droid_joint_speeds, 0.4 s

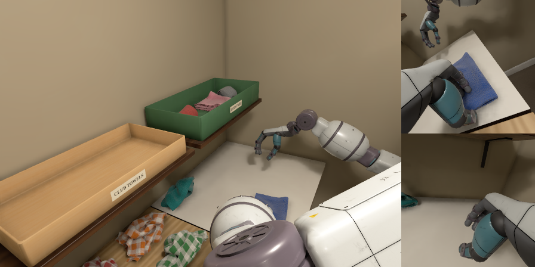R joints 12 18 2 110 26 -68 28, 649 -257 904, 18 40 -90, 96 -25 8, 44, tips 21 26 153, 30 90 155, 6 90 154. L joints 72 56 -108 109 91 -20 -39, 472 125 804, 2 -12 -99, -22 97 -12, 44, tips 21 -26 153, 30 -90 155, 6 -90 155. Torso joints 569. Base. Camera 200 774 1518, 57 -71 -41, -79 -61 -5

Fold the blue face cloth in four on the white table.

[0.00, 0.00, 0.00, 0.00, 0.00, 0.00, 0.00, 0.63, 0.000, 0.000, 0.000, 0.000, 0.000, 0.000, 0.000, 0.000, 0.000, 0.03, -0.04, -0.03, 0.01, -0.21, -0.01, 0.23, 0.58, 0.002, 0.008, 0.000, 0.000, -0.005, 0.000, 0.000, -0.009, 0.000, 0.000, 0.000, 0.000, 0.000]
